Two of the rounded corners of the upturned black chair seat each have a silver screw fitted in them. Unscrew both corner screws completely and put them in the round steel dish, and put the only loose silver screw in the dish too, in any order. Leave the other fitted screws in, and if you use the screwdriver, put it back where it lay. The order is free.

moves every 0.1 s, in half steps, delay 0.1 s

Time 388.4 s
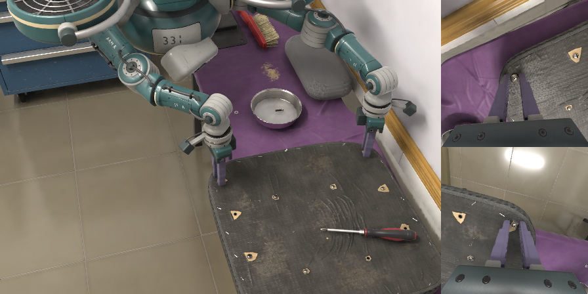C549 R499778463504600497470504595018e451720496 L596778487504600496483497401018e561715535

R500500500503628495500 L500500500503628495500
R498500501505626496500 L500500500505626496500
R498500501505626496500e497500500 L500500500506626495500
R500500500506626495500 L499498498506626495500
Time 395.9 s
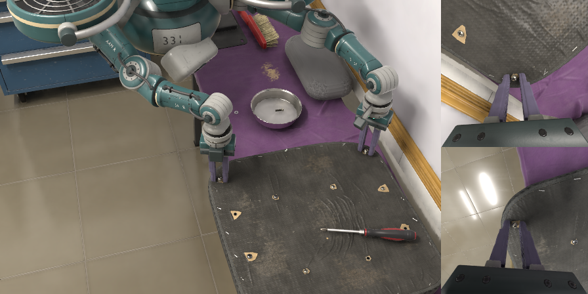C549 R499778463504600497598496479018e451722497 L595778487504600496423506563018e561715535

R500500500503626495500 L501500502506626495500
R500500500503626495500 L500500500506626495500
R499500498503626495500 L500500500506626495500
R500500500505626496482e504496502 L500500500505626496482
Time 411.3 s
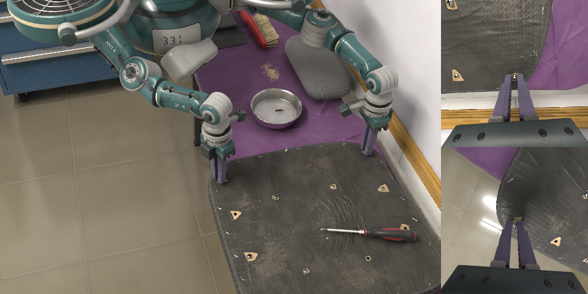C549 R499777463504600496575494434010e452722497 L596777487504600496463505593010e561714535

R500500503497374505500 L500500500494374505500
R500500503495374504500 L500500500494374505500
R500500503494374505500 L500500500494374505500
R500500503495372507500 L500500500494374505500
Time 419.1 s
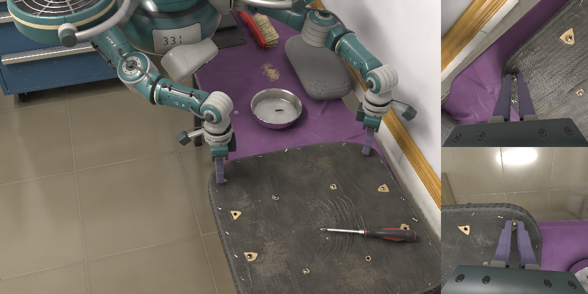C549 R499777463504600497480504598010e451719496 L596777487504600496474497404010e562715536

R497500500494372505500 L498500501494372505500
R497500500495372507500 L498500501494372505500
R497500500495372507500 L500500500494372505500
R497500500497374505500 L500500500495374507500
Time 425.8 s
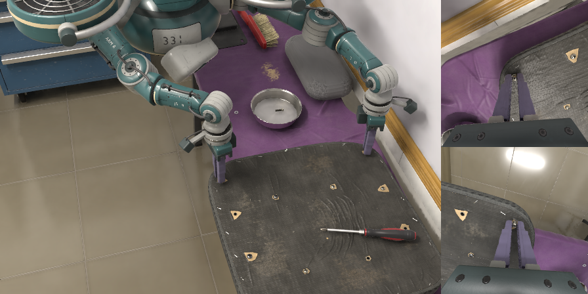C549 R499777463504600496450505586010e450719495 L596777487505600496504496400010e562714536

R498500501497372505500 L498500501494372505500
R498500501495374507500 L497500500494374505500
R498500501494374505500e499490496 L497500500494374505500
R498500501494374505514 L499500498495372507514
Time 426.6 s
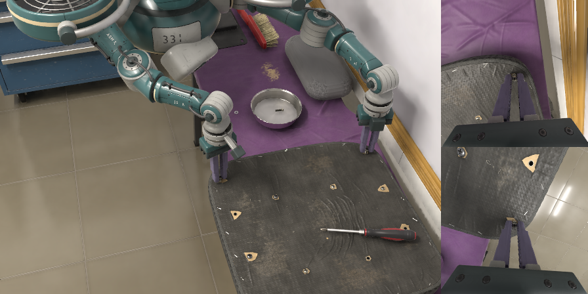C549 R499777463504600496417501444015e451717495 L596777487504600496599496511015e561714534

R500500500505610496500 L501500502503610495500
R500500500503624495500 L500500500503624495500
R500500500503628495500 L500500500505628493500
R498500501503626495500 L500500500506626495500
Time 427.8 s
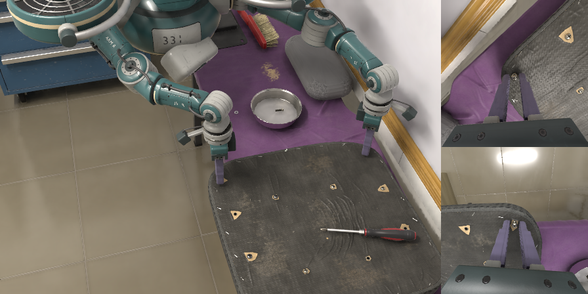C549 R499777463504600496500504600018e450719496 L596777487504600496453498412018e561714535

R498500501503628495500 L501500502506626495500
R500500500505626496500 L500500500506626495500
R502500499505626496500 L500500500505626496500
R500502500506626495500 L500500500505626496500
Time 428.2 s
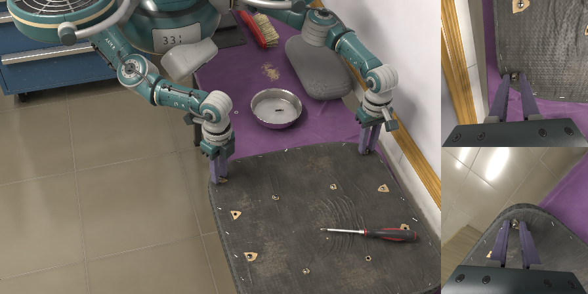C549 R499777463504600496567501574018e451720496 L596777487504600496406503465018e562714535

R500502500503626495500e496504498 L500500500505626496500
R500500500503626495500 L499500498505628493500
R499498498505626496500 L500500500505626493500
R500500500506626495500 L501500502506626495500
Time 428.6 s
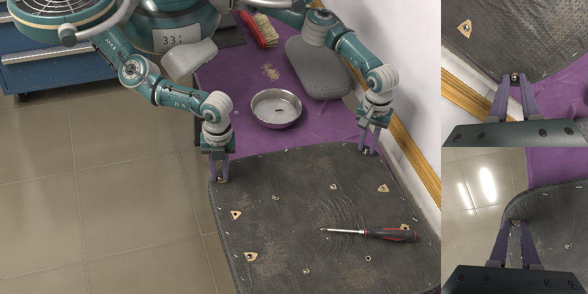C549 R499777463504600496599496490018e451721496 L595777487504600495417506555018e562714535

R500500500503626495500 L500500500506626495500
R500500500503626495500 L499500498506626495500
R500500500503628495500 L500500500506628495500
R500500500506628495482 L500500500506628495482
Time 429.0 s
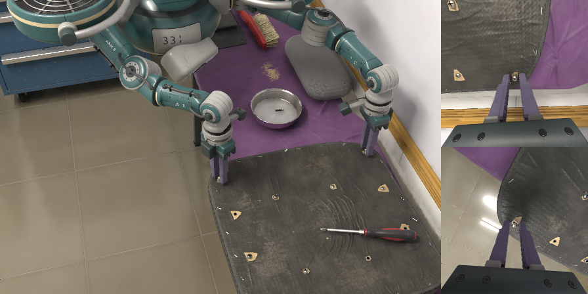C549 R499777463504600496560495420018e452722497 L596777487504600496484505599018e561714535

R500500500505626496500 L500500500505626496500
R500500500505620496500 L500500500505620496500
R500502500503582498500 L500500500503582498500
R500500500
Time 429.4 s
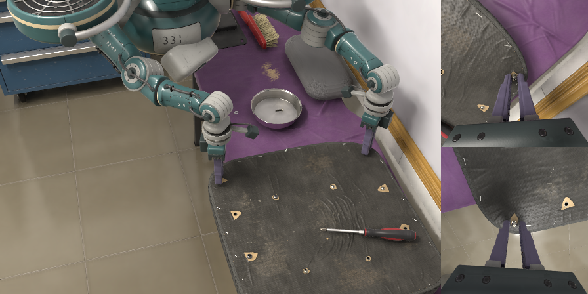C549 R499777463503600497482497402018e453722498 L596777487503600496561501579011e561714534

R500500500
hold
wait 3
L500502500
R500502500500492500500 L500502500500492500500
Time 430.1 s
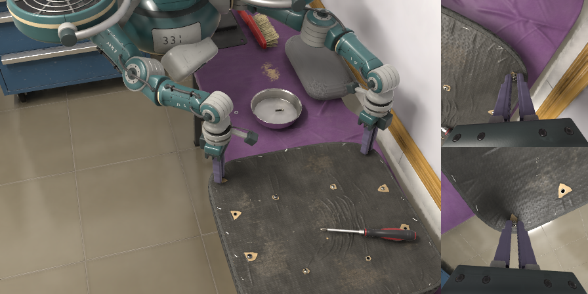C549 R499777463503600497467498406010e453722498 L596777487503600496574500568010e561714534

R500502500498454501500e491498495 L500502500498454501500
R500502500497410502500 L500502500497410502500
R500502500495382504500 L500502500495382504500
R500500500494376505500 L500502500494374505500
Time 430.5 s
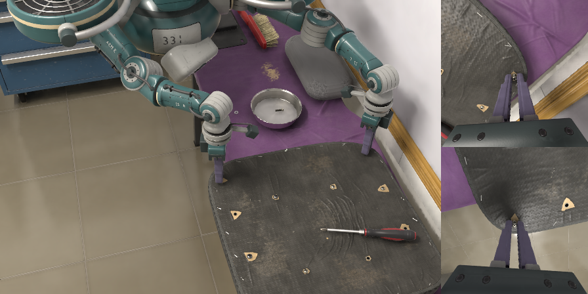C549 R499777463504600497493497400010e452722497 L596777487504600496553501585010e561714534

R500500500494372505500 L500502500494372505500
R500500500495374504500 L500502500494374505500
R500500500497372505500 L500502500494372505500
R500500500497372505500 L500500500494372505500
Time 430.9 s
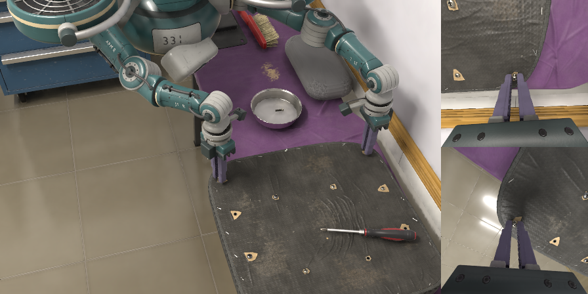C549 R499777463504600496576494435010e451722497 L596777487504600496464505593010e561714535

R498500501495374507500 L500500500494374505500
R498500501494372505500 L500500500494372505500
R498500501494374505500 L500500500494374505500
R498500501497372505500 L500500500494372505500
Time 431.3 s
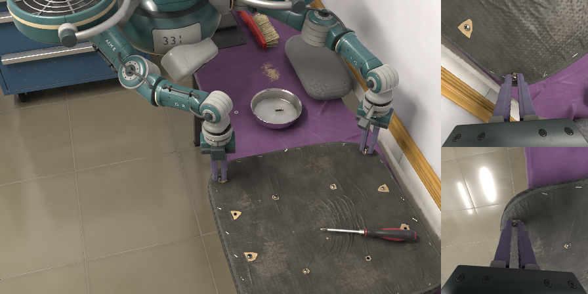C549 R499777463504600496599496512010e451721496 L596777487504600496407505536010e562714535

R498500501497374505500 L500500500494374505500
R498500501495374507500 L500500500495374507500
R498500501495374507500e499488498 L498500501495374507500
R498500501495372507500 L498500501494372505500
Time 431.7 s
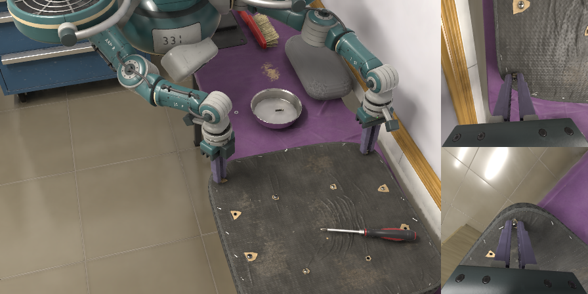C549 R499777463505600496566499575010e450721496 L596777487504600496406503465010e562714535

R498500501495372507500 L498500501494372505500
R498500501494374505500 L498500501494372505500
R498500501494374505500 L498500501495374507500
R497500500495374504500 L498500501495374507500
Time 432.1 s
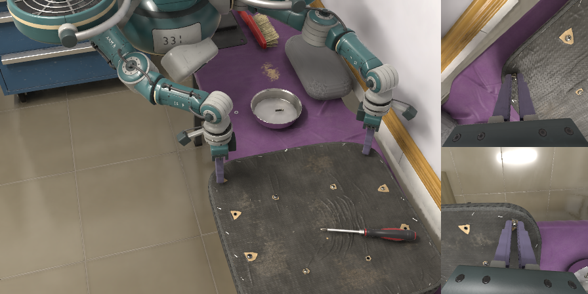C549 R499777463504600497479504598010e451719496 L596777487505600496474497404010e562714536

R497500500495372507500 L498500501494372505500
R497500500494374505500 L500500500494374505500
R497500500494372505500 L500500500494374505500
R497500500495374504500 L500500500495374507500
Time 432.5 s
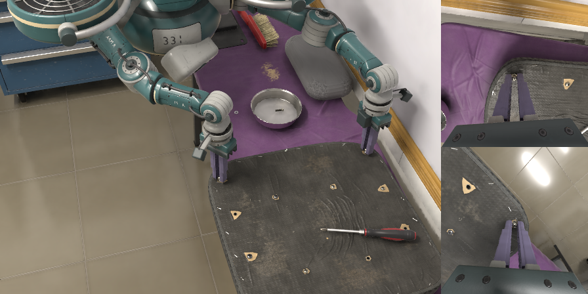C549 R499777463504600496413505550010e450719495 L596776487504600496553494415010e562715536

R499500498495374507500 L500500500495372507500
R499500498495374507514 L500500500495372507514
R499500498495374507508 L500500500495374504508e501494502
R500500500495388504500 L500500500495390504500
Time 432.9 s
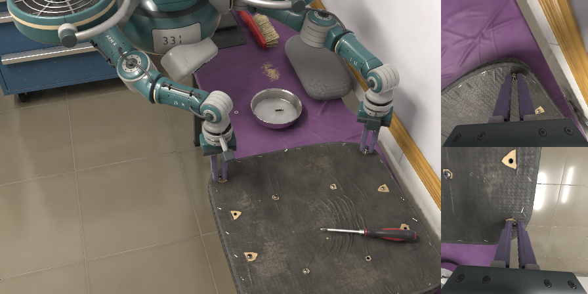C549 R499777463504600497405502469010e450718495 L596776487504600496598496483010e561714535

R500500500498466501500 L500500500498466501500
R500500500502552499500e497496500 L500500500502552499500
R500500500505610496500 L498500501505610496500
R500500500505624496500 L498500501506624495500
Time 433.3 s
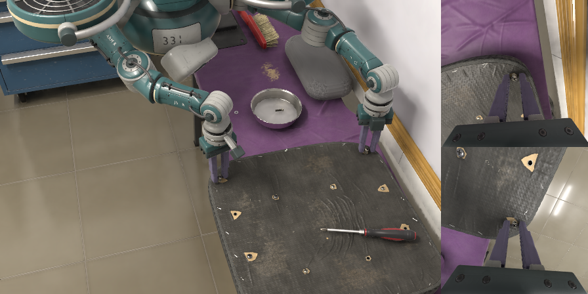C549 R499777463503600496408502460018e450718495 L596776487504600496600495492018e561714535

R500500500503628495500 L500500500506628495500
R500500500503628495500 L500500500506628495500
R500500500503626495500 L500500500506626495500
R500500500506626495500 L500500500505626493500
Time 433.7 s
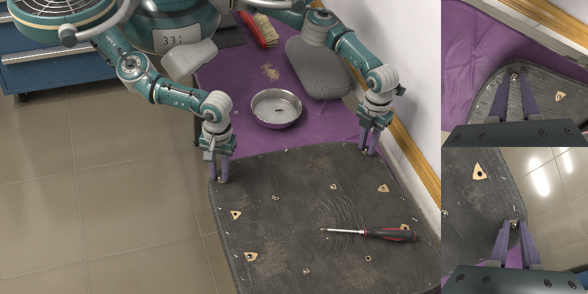C549 R499777463504600496409505541018e450718495 L596776487504600496561495421018e561714535

R501500502506626495500 L502500499503626495500
R500500500505626496500 L502500499505626496500
R500500500505628496500 L499500498506628495500
R500500500505628496500e498498501 L499500498505628493500
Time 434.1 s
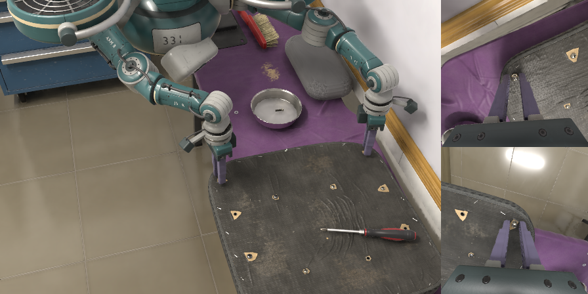C549 R499777463504600496469505595018e451719496 L596776487504600496482497402018e562714535

R500500500505626496500 L500500500505626493500
R500500500503626495500 L501500502505626496500
R500500500505626493500 L500500500505626496500
R498500501505626493500 L500500500505626496500
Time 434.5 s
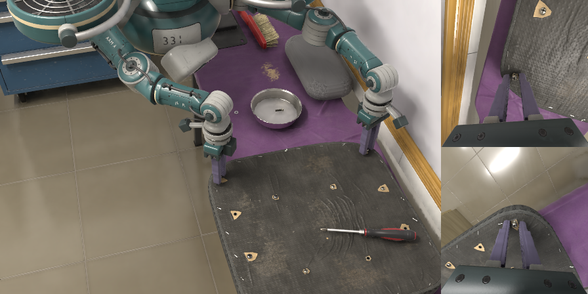C549 R499777463504600496550502587018e451719496 L596776487504600496415501447018e562714536

R500500500506626495500 L500500500505626493500
R500500500505628496500 L500500500505628493500
R500500500505626496500 L500500500505626493500
R500500500505626496500 L500500500506626495500
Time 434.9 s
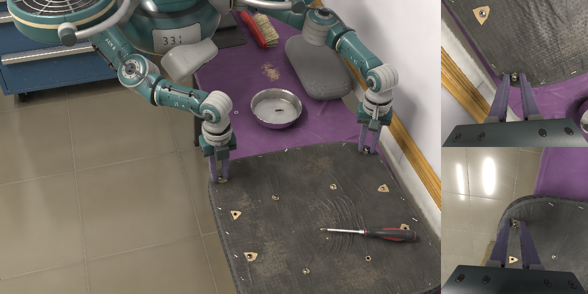C549 R499777463504600496598497521018e451720496 L596776487504600495404505527018e562714536

R500500500505626496500 L500500500506626495500
R500500500503626495500 L500500500506626495500
R500500500503626495500e496502498 L500500500506626495500
R500500500503626495500 L500500500506626495500
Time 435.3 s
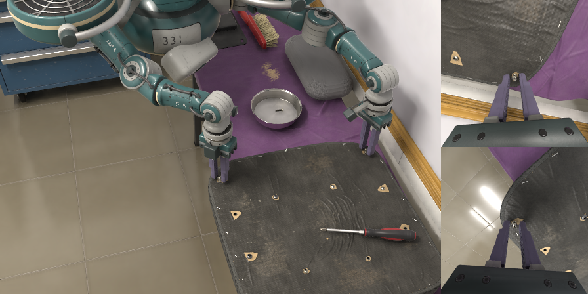C549 R499777463504600496581495442018e452721497 L596776487504600496455506589018e562714535

R499500498506626495500 L500500500505626496500
R501500502505628493482 L500500500505628496482
R500500500505626496500 L500500500506626495500
R500500500505618496500 L497500500505618493500
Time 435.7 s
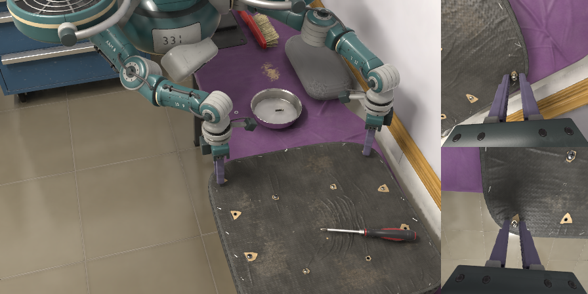C549 R499777463504600496512496401018e452722497 L596776487503600496536503593018e561713535

R500500500503580498500 L500500500503580495500
R500500500500536497500 L500500500502536499500
hold
hold
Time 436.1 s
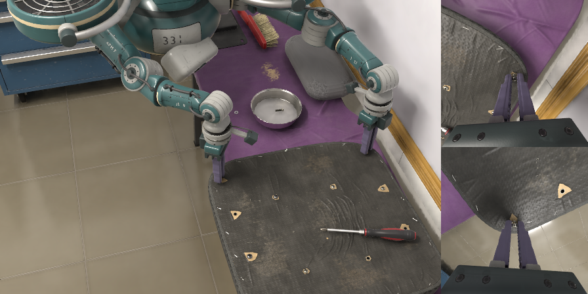C549 R499777463504600496466498406011e452722498 L596776487504600496574500568010e561713535

L500500500500500500500
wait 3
R500502500498492501500 L500502500500492500500
R500502500498456504500 L500502500498454501500
R500502500498412504500 L500502500495412504500
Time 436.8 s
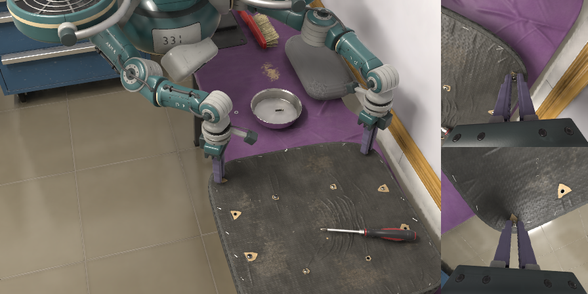C549 R499777463504600496468498405010e452723498 L596776487504600496573500569010e561713535

R500502500497384505500 L500500500494384505500
R500502500495376504500 L500500500494378505500
R500502500495374504500 L500500500494376505500
R500500500495374504500 L500500500494376505500
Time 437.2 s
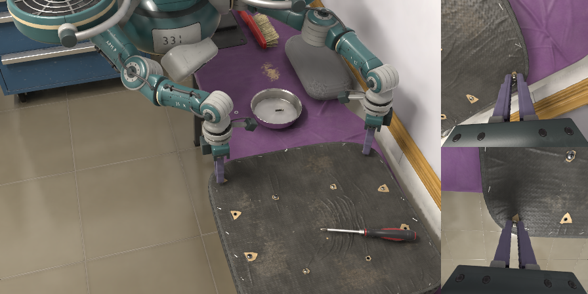C549 R499777463503600496531495405010e452722497 L596776487504600496517503599010e561714535

R500500500495376504500 L500500500494376505500
R500500500494376505500 L500500500495376507500
R500500500495376507500 L500500500495376507500
R498500501495376507500e496490495 L500500500494376505500
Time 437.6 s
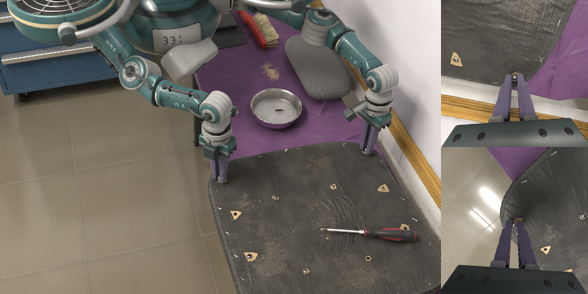C549 R499777463504600496591495459010e451722497 L596776487504600496439506579010e561714535

R498500501497376505500 L500500500495376504500
R498500501497376505500 L500500500494376505500
R498500501497376505500 L498500501494376505500
R498500501494376505500 L498500501494376505500
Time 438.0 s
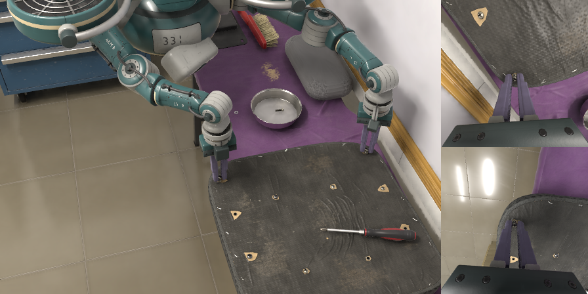C549 R499776463504600497592497538010e451720496 L596776487504600496401505510010e562714535

R498500501494376505500 L498500501495376507500
R498500501494374505500 L498500501495376507514
R498500501495376507500 L498500501495376507508
R498500501495376507515 L498500501497392505500
